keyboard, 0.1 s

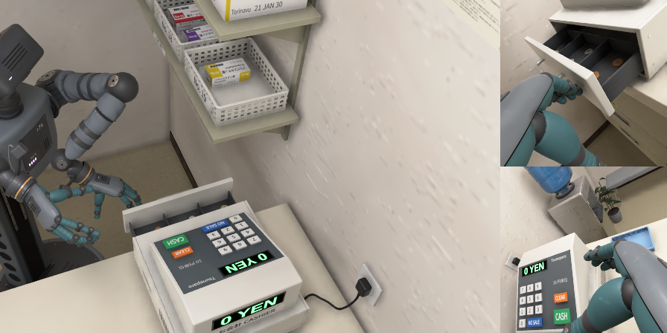R -259 1044 751, 86 41 30, 26 14 -95, 96, tips 15 -12 123, 21 106 124, 4 106 125, -13 107 122, -28 104 102. L -258 1338 963, 19 96 -19, -98 18 -6, 96, tips 15 12 123, 19 -105 124, 4 -106 125, -13 -107 122, -28 -104 102. Camera 2238, 7 75 66, 100 -9 0

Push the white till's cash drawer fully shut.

R> s1 L> d6 f1 s12
